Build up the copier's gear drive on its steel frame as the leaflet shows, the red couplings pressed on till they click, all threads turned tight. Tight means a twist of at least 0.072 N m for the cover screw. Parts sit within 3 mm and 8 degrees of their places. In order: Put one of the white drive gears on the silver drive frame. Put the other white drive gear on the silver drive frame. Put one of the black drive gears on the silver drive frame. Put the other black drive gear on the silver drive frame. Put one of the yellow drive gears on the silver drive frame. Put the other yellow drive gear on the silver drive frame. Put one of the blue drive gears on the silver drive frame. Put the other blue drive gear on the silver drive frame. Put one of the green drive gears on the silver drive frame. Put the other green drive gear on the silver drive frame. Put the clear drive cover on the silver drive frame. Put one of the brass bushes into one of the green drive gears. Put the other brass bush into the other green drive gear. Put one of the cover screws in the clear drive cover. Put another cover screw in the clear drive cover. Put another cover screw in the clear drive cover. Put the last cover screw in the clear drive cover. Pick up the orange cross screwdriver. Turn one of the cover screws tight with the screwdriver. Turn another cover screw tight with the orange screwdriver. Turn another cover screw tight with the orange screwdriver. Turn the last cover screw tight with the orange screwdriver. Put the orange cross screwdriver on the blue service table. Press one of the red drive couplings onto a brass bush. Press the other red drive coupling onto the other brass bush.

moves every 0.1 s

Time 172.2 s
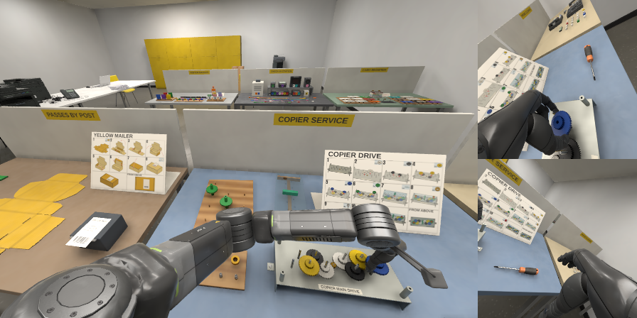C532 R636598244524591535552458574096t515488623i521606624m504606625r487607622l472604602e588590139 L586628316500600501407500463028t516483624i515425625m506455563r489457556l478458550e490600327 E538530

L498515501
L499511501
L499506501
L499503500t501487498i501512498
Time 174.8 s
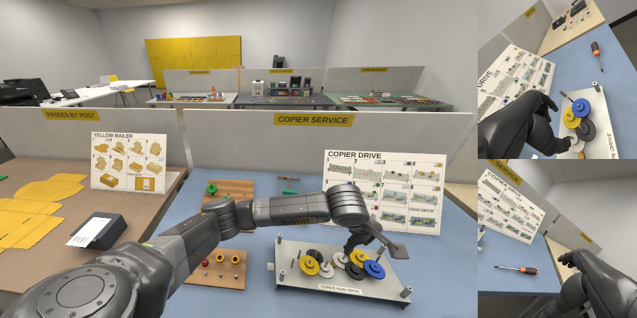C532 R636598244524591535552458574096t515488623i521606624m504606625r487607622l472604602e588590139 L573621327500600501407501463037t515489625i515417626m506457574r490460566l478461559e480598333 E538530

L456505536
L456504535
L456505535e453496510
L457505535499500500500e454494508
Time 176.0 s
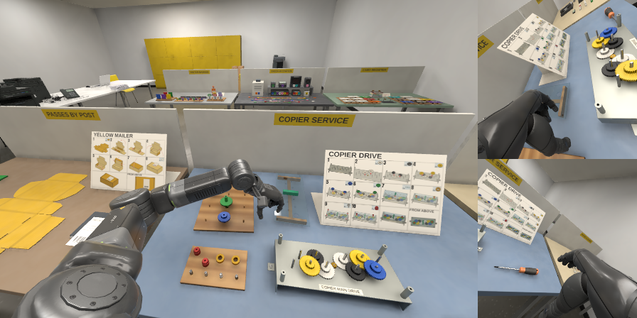C532 R636598243524591535552458574096t515488623i521606624m504606625r487607622l472604602e589591139 L518628363500600500407500463037t515489625i515417626m506457574r490460566l478461559e423591336 E538530

L445505513
L445506513
L446506513
L447505513
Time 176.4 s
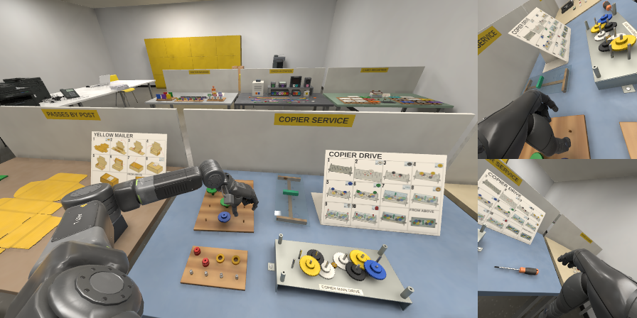C532 R636598243525591535552458574096t515488623i521606624m504606625r487607622l472604602e589591139 L495631369500600500407500463037t515489625i515417626m506457574r490460566l478461559e404581329 E538530

L446505513
L453506511
L465507509
L480508505
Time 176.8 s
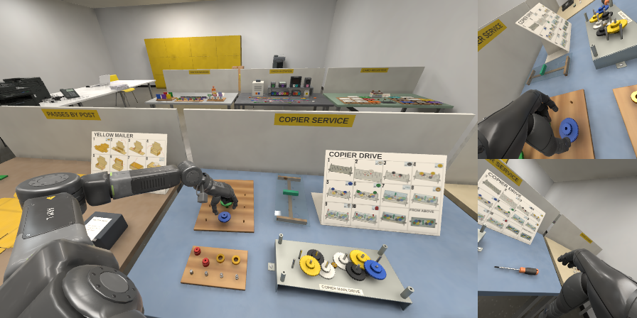C532 R637598243525591535552457574096t515488623i521606624m504606625r487607622l472604602e589591139 L478633373500600500407500463037t515489625i515417626m506457574r490460566l478461559e394567323 E538530

L492508503
L499506501
L501504500
hold
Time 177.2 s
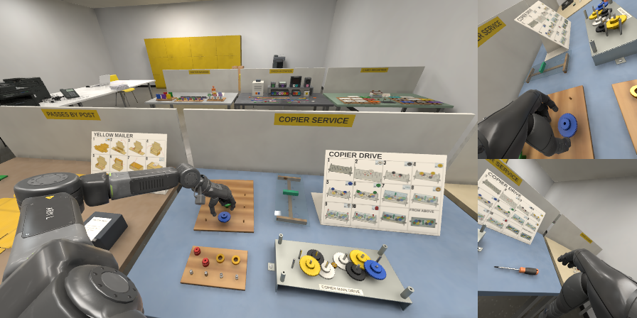C532 R636598243525591535552458574096t515488623i521606624m504606625r487607622l472604602e589591139 L477635373500600500407500463037t515489625i515417626m506457574r490460566l478461559e393567322 E538530

hold
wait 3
L502500501
hold
hold
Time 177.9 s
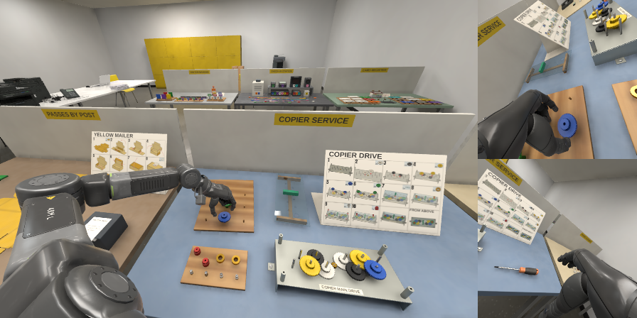C532 R636598243525591535552458574096t515488623i521606624m504606625r487607622l472604602e589590139 L477636373500600500407500463037t515489625i515417626m506457574r490460566l478461559e393567323 E538530

hold
hold
L501500500
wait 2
L501505500
L501510499
L501513499
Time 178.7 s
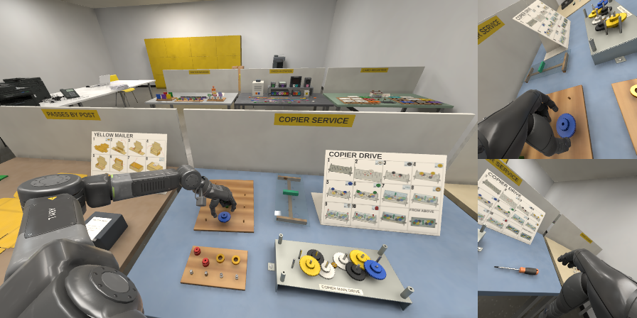C532 R636598243525591535552458574096t515488623i521606624m504606625r487607622l472604602e589591139 L477638373500600500407500463037t515489625i515417626m506457574r490460566l478461559e394568323 E538530

L501513500
L501510501
L500507501
L500504501
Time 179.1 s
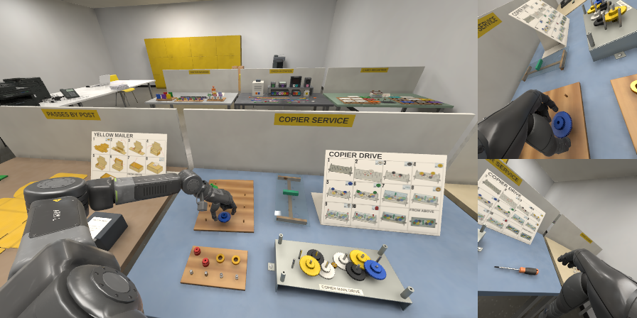C532 R636598243525591535552458574096t515488623i521606624m504606625r487607622l472604602e589591139 L477642373500600500407500463037t515489625i515417626m506457574r490460566l478461559e394570323 E538530

hold
hold
L501500500t500497500i500502500
Lt500495500i500505500
Lt500495500
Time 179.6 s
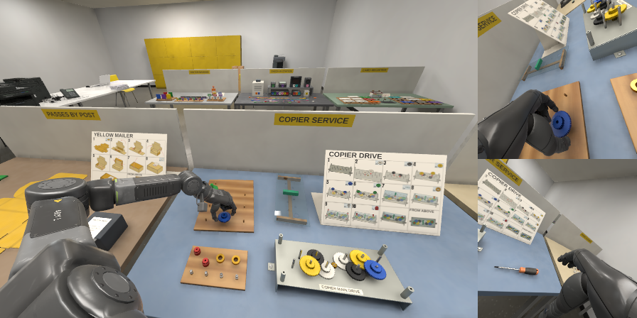C532 R636598243525591535552458574096t515488623i521606624m504606625r487607622l472604602e589591139 L477643373500600500407500463033t515486625i515420626m506457574r490460566l478461559e394571323 E538530

Lt500496500i500505500
Lt500496500i500505500
Lt500501500i500502500
Lt500495499i501506499r500500499
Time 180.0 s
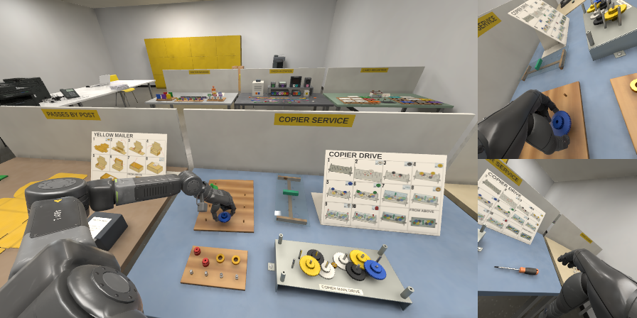C532 R636598243525591535552458574096t515488623i521606624m504606625r487607622l472604602e589591139 L478643373500600500407500463030t515485625i515423626m506457574r490460566l478461559e394571323 E538530

Lt500488498i501511498m500500497r500500497l501500498
Lt501483497i502515497
Lm500500497r500500497l501499497
Lt502483497i502516497m500500497r500500497
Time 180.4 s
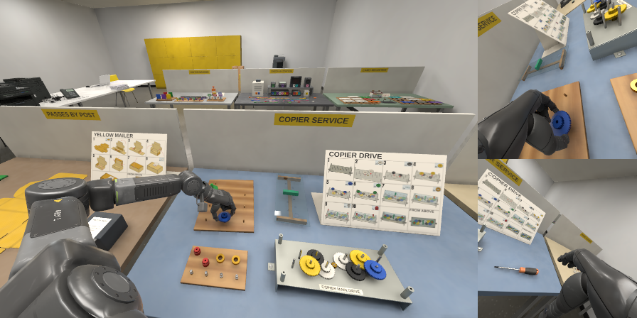C532 R636598243525591535552458574096t515488623i521606624m504606625r487607622l472604602e589591139 L478643373500600500407500463027t515483624i516425625m506457571r490460563l479460557e394571323 E538530

Lm500500497r500500497l501500498
Lm500500497r500500497l500500498
hold
L500496500m500500497r500499497l500500498
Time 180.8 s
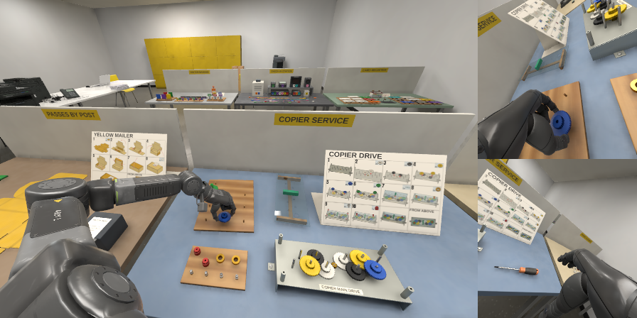C532 R636598243525591535552458574096t515488623i521606624m504606625r487607622l472604602e589591139 L478643373500600500407500463027t515483624i516425625m506457567r490460560l479460554e394571323 E538530

L500491500
L505485495i501516497m500500497r500499498l500499498
L513481486
L522480474
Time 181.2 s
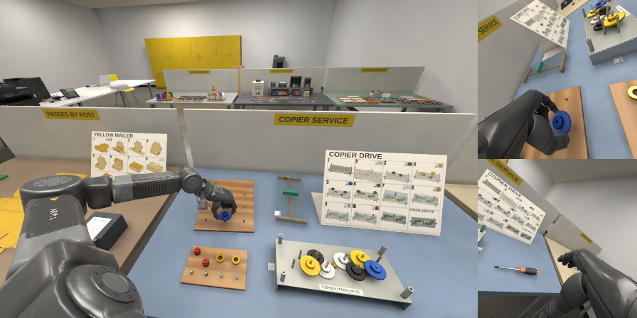C532 R637598243525591535552458574096t515488623i521606624m504606625r487607622l472604602e589590139 L480637370500600500407500463027t515483624i515425625m506457564r490459557l478459552e394569323 E538530

L529484464m500499499r500499499l500499499
L534487458
L535488456
L535488457m500499500r499498499e514519509
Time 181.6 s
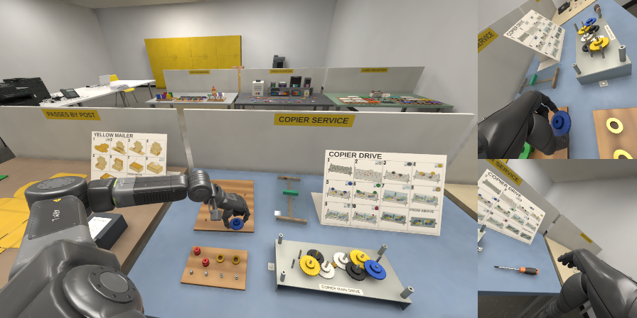C532 R636598243525591535552458574096t515488623i521606624m504606625r487607622l472604602e589591139 L492632354500600500407500463028t515483624i515425625m506456563r490458556l478458551e395572324 E538530

L535488458
L537488460499500500500
L540488466
L546486474
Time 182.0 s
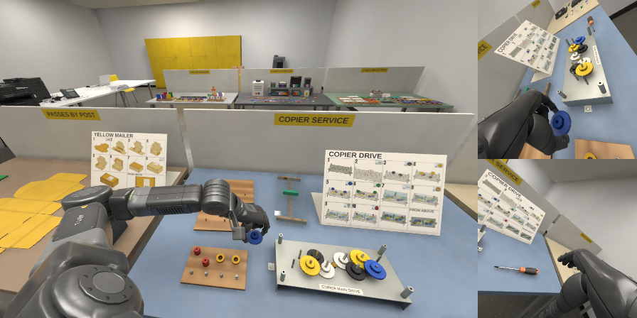C532 R636598243525591535552458574096t515488623i521606624m504606625r487607622l472604602e589590139 L507627337500600500407500463028t515483624i515425625m506455563r489457556l478458551e406584329 E538530

L551485483
L553485488
L553485489
L548487490
